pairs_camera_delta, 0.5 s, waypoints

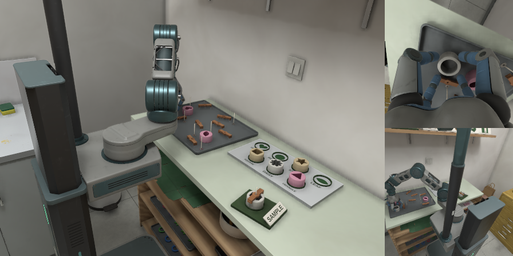R -120 -106 1608, -3 88 47, 99 -4 14, 66, tips 0 -42 157, 42 0 157, 0 43 158, -43 0 157. Base. Camera 713, 3 -88 -47

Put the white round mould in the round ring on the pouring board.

position x=+0 y=+10 z=+5 rotation rx=+0.2 ry=+0.0 rz=+0.0 grip=-11 thumb thumb_x=+0 thumb_y=+5 thumb_z=+0 index index_x=-6 index_y=+0 index_z=+0 middle middle_x=+0 middle_y=-7 middle_z=+0 ring ring_x=+7 ring_y=+0 ring_z=+0 | base forward=+0 left=+0 turn_left=+0.0
